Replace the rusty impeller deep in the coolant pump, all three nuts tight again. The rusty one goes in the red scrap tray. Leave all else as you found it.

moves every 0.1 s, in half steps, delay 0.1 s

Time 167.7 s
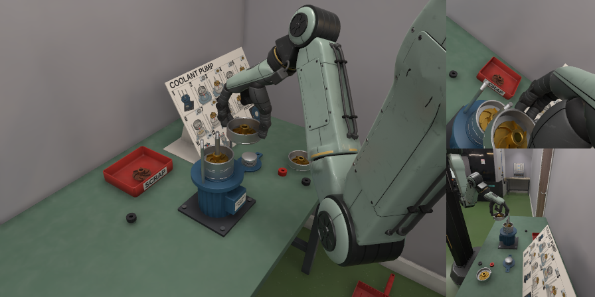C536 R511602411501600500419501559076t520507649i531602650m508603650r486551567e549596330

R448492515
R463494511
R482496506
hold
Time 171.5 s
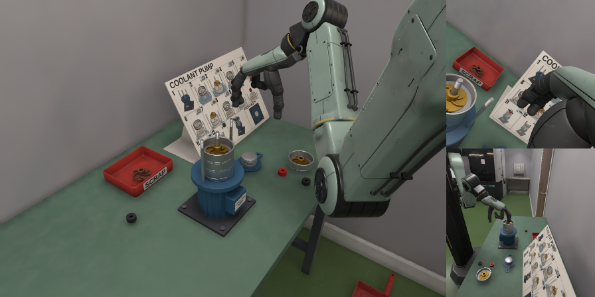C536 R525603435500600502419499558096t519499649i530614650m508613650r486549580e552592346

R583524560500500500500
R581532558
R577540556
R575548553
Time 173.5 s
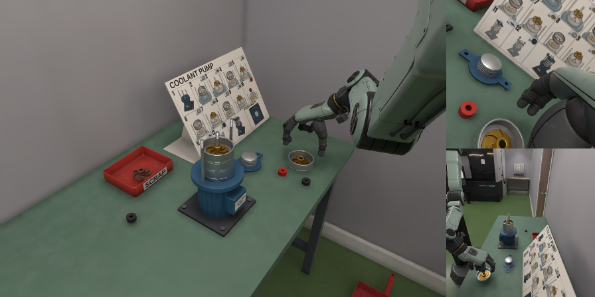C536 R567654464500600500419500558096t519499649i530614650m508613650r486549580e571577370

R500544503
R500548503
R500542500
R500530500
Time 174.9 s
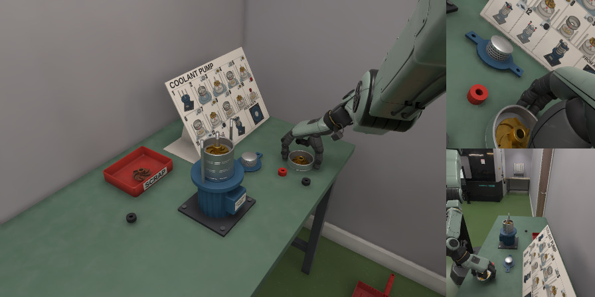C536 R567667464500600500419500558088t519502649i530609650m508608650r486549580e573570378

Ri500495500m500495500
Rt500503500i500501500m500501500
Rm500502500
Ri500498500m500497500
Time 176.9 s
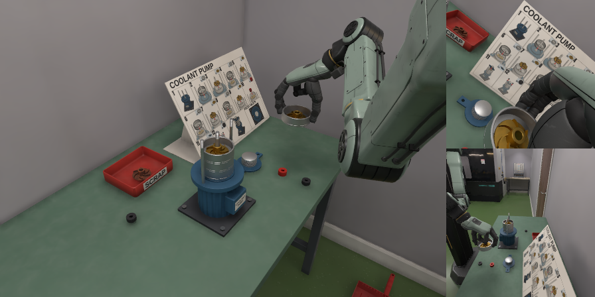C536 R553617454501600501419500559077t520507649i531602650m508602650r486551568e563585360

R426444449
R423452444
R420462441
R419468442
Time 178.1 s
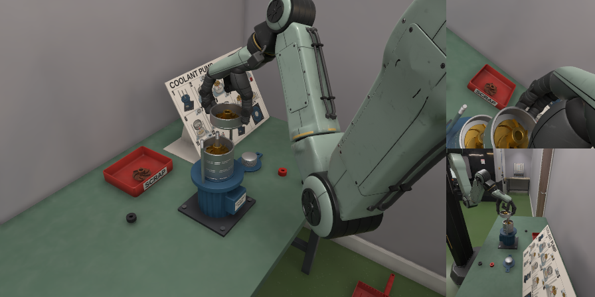C536 R501599417501600501419500559077t520507649i531602650m508602650r486551567e545595337

R487512490
hold
hold
R498506501
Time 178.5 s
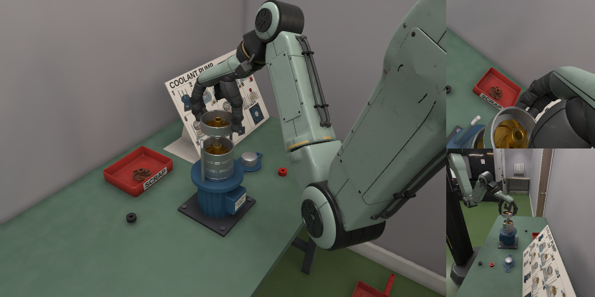C536 R498601415500600500419500558077t520507649i531602650m508602650r486551567e545595335

R497516502
R497522502
R498526501
R500532500
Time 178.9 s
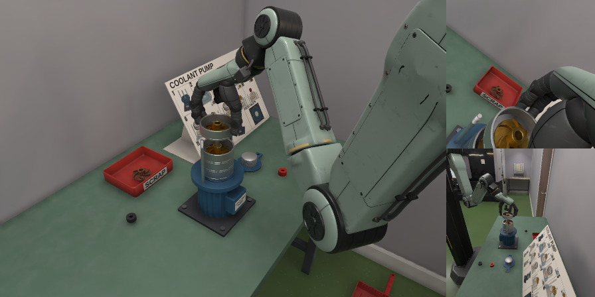C536 R498605416500600500419500558077t520507649i531602650m508602650r486551567e546595334

R502538499
R502532499
R502524499
R500510500
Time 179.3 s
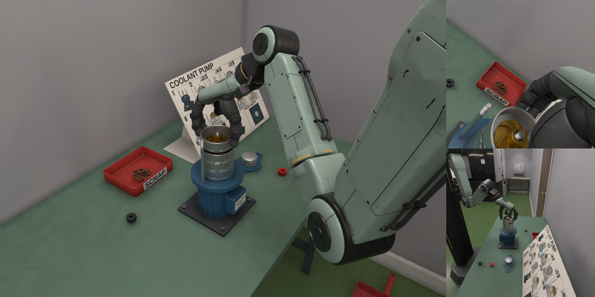C536 R498614416500600500419500558077t520507649i531602650m508602650r486551567e547597329

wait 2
Rt501513500i499493500m500493499
Rt500499500i500499500m500499500
Ri500501500m500501500
Ri500501500
Rt500501500i500501500m500501500
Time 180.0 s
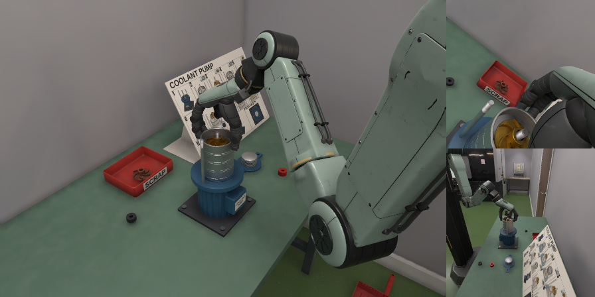C536 R498614416500600500419500558081t519504649i531604650m508604650r486551567e547597329

R502498499t500499500i500501500m500501500
R500488500t500496500i500506500m500506500r500500501
R500476500t500492500i500511500m500511500r500498506
R500470500t500494500i500509500r500497508
R500470500t500498500i500503500m500504500r500497508
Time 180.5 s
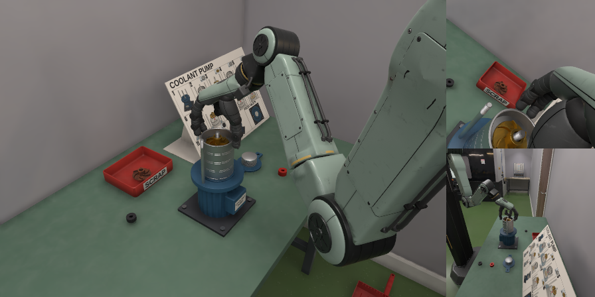C536 R498611416500600500419500558095t519498649i531612650m508612650r486550571e547596331

R500480500t500502500r500499506
Rr500500504
Rr500500503
hold
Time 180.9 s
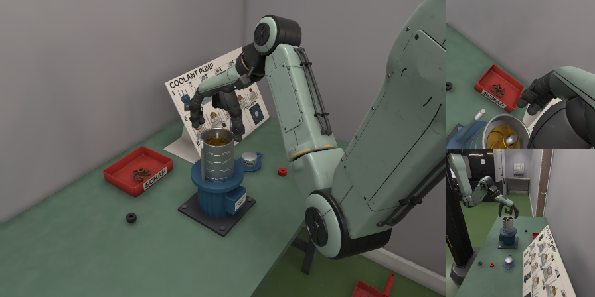C536 R498608416500600500419500558096t519499649i531613650m508614650r486548578e546596332

R500500503i500499500m500499500
R506500513t500504500i500496500m500495500
R512500529t500507500i500492500m500492500
R520502545t500510500i500490500m500490500
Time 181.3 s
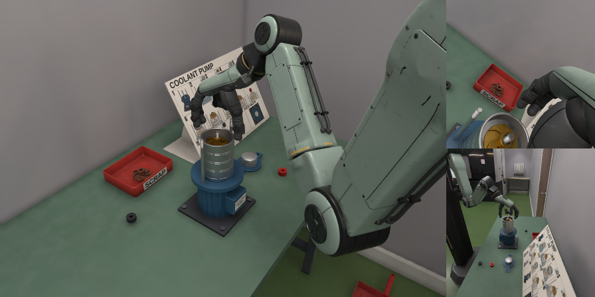C536 R499608419500600500419500558087t520503649i531609650m508609650r486548579e546595334

R527504557t500510500i500489500m500489500
R536504568t500510500i500489500m500489500
R544508575t500509500i500489500m500489500
R554514575t500509500i500489500m500489500
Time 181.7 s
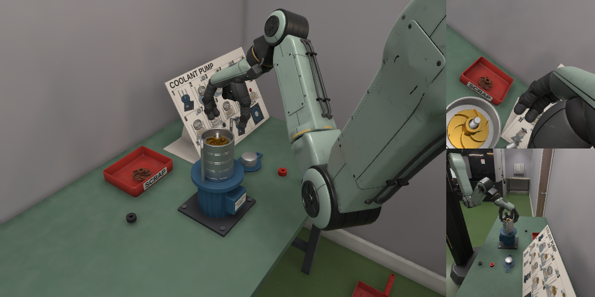C536 R507609433500600500419500558062t520515649i531595650m508596650r486548580e547592345

R563518570t500509500i500489500m500489500
R573524560t500509500i500494500m500495500
R577532549t500509500i500495500m500495500
R578542535t500502499i499497499m500497499
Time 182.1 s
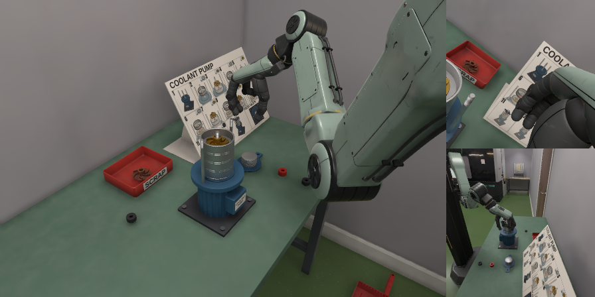C536 R520614446500600500419500558043t520524649i531586650m508587650r486548580e550589352

R580548524t501509498i499492499m500492498r500501498
R575556515t500501500i500499500m500498500r500501500
R569564509t500505500i500499500m500499500
R561576506t499499501i500503501m500503501r500500501
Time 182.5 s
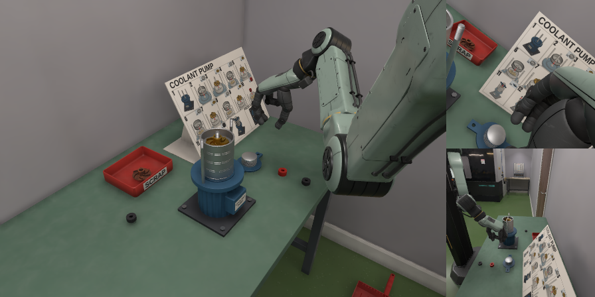C536 R538625451500600500419500558032t520530648i531581650m508581649r486549579e556588355

R552580505
R538582503
R527582502t500499500
R516574500
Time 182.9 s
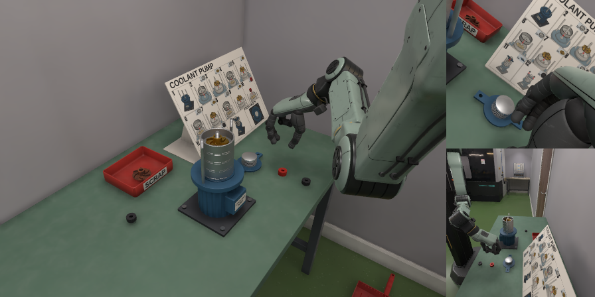C536 R549646452500600500419500558034t519530649i530583650m508583650r486549579e561588354

R508560501
R504544499
R502530499
R500516500
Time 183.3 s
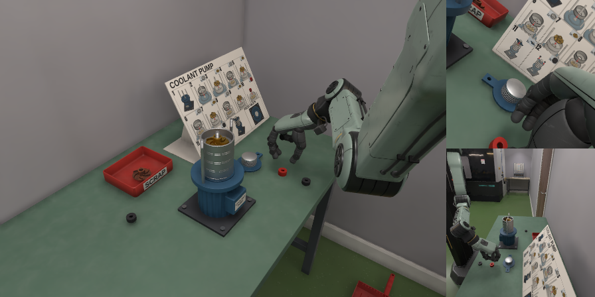C536 R550656452500600500419500558035t519529649i530583650m508583650r486549579e561588355

hold
hold
R499512498
R499526498
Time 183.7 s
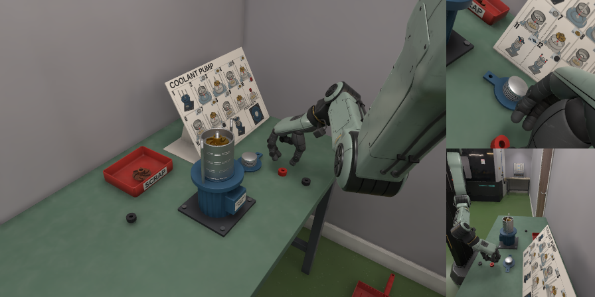C536 R550658452500600500419500558035t519529649i530583650m508583650r486549579e561588355

R499536498
R500540500
R499536498
R500526500
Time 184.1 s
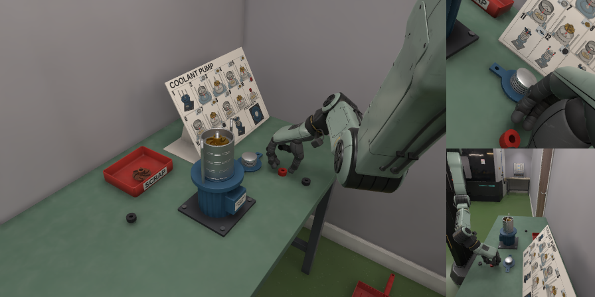C536 R550667452500600500419500558035t519529649i530583650m508583650r486549579e562587357

R500512500
hold
hold
R500504500t500504500i500495499m500497500
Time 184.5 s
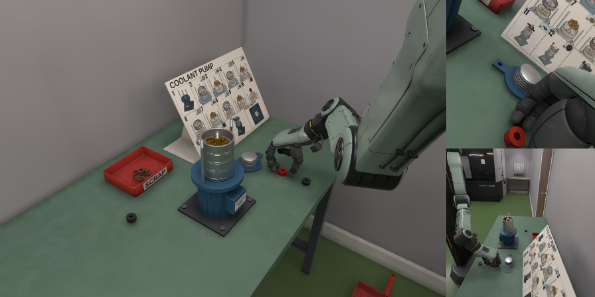C536 R550668452500600500419500558035t519529649i530583650m508583650r486549579e562586357

R500506500t500505500i500493499m500495500
Rt500505500
Rt500504500i500496500m500495500
Rt500504500i500496500m500495500
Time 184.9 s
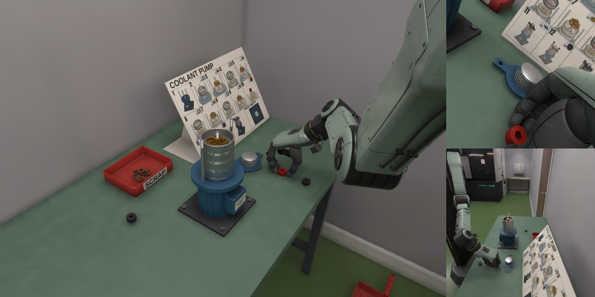C536 R550669452500600500419500558025t520534649i530577650m508579650r486549579e562586358

Rt500499500i500501500m500495500
Rt500499500m501498500
Rt501508498i500497499m500498499r500500499
R500496500t501515496i499493499m500496498r500500496
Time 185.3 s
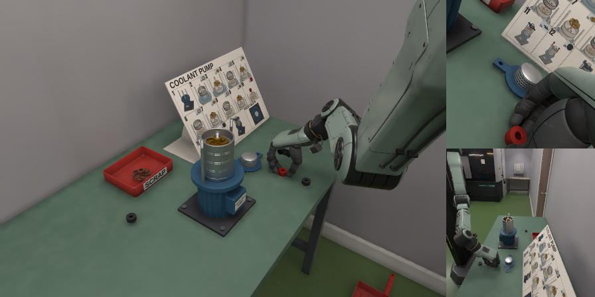C536 R550669452500600500419500558024t519533649i530577650m508575650r486549579e562586358

R500490500t501511497i500495499m500497498
R500480500t500510498i499495499m500496498r500500496
R500470500t501511497i499494498m500495497r500500497
R500456500500496500500t501512497i499493498m500494498r500500497
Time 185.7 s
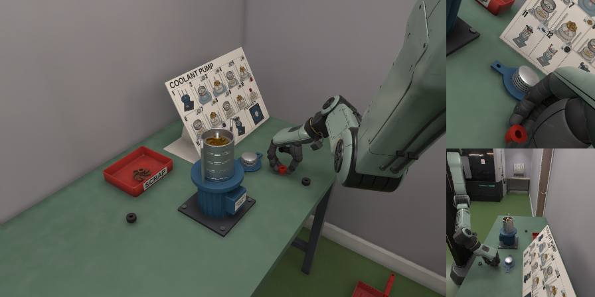C536 R550666452500600500419500558020t520536648i531576650m508576650r486549575e562587357

R499442498500490500500r500501497
R498428497498488501500t501513496r500501497
R493416495498488501500t501515496i499492498m499493497r500501497
R488406491500488500500t502517495i498491497m499492496r500501497
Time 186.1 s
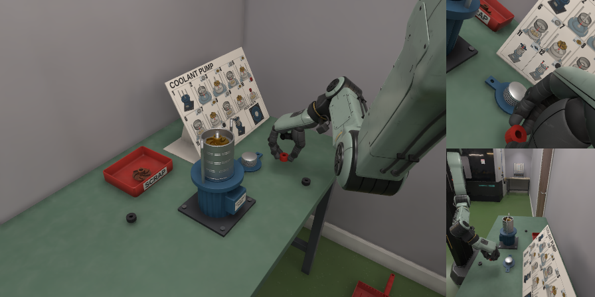C536 R549649451500600501414499552019t520537648i531575650m508576650r486550571e562587355

R483404488497486500500t502517495r500501497
R476406483497486500500m500492497r500501498
R471406480498488501500r500501499
R465412474498488501500
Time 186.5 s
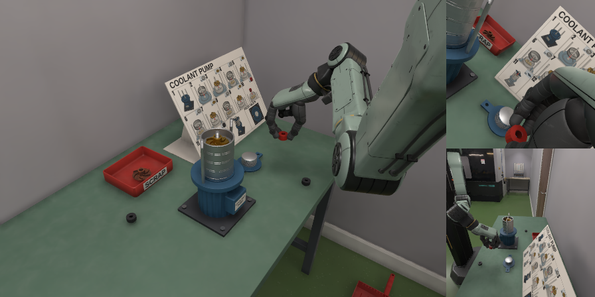C536 R545630448500600501410500544019t520537648i530575650m508575649r486551568e561587355

R456416471497488500500
R447422462497488500500
R441430457498486501500
R433442454498486501500
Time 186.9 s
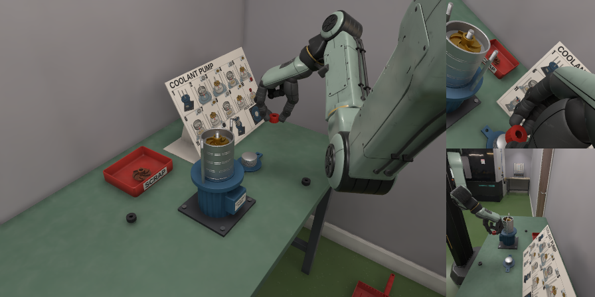C536 R533610440500600501406500534019t520537648i530575650m508575649r486552568e557588355

R428452450498488501500
R424462445497488500500
R420470444497486500500
R420480444497486502500
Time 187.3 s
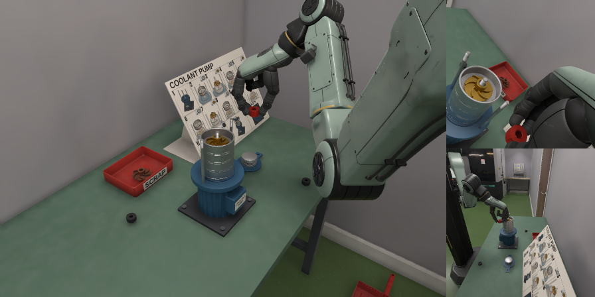C536 R519602430501600501404501527019t520537648i530575650m508575649r486552568e552589353

R424488445497488502500
R432494452498488501500
R442500459498486501500
R459510471498486501500
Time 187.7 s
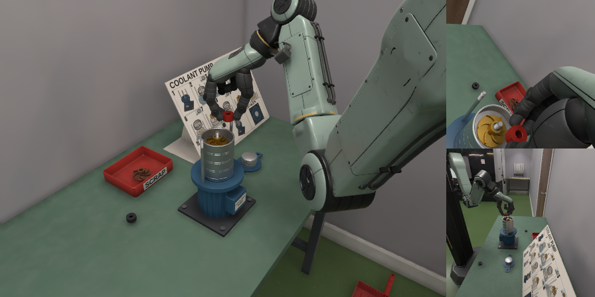C536 R502600417501600500401501516019t520537648i530575650m508575649r486552568e545591348

R476520483500488503500
R489516493
hold
hold
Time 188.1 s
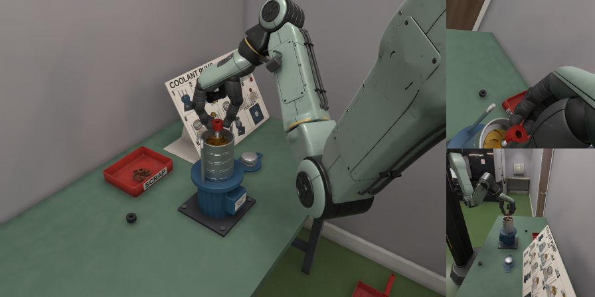C536 R498603415500600500401500510019t520537648i530575650m508575649r486552568e545592346

R500506500
R498512501
R500516503
R500518503
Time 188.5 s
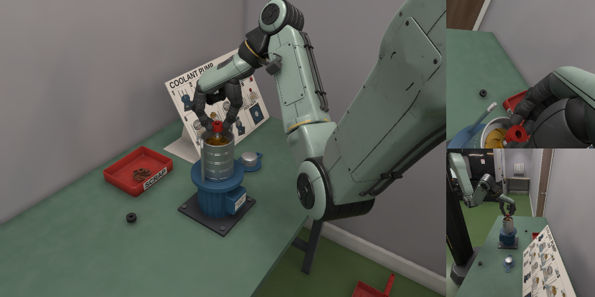C536 R498605415500600500401500510019t520537648i530575650m508575649r486552568e545592345

R500518500
R499516498500504500500
R499510498500528500500
R499504498500554500500
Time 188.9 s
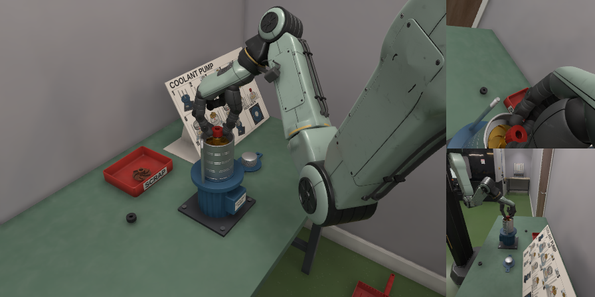C536 R498608415500600500401500515019t520536648i530575649m508575649r486552568e545593344

R499502498502566499500
R499502498502564499500
R499502498500540500500
R500502500500514500500
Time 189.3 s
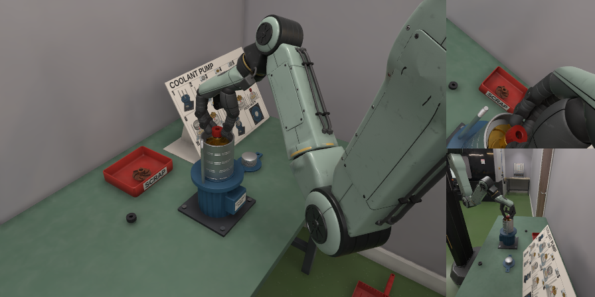C536 R498608415500600500418500558019t519537648i530575649m508575649r486552568e546596332

hold
hold
R500500500t501514496i499493498m500495498
R500496500t500505499i500498499m500498499
Rt500499500i500501500m500501500
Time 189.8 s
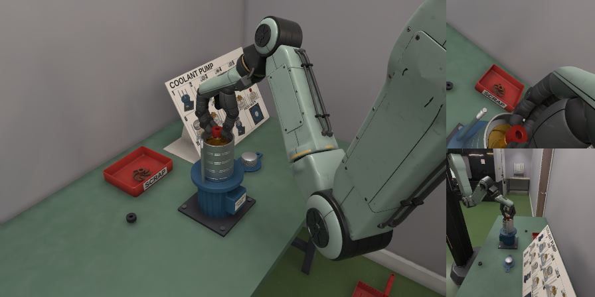C536 R498608415500600500419500558020t519536648i531575649m508575649r486552568e546596332

hold
Rt500499500i500501500m500501500
R502498499i500501500
R511498491t500497500i500503500m500503500
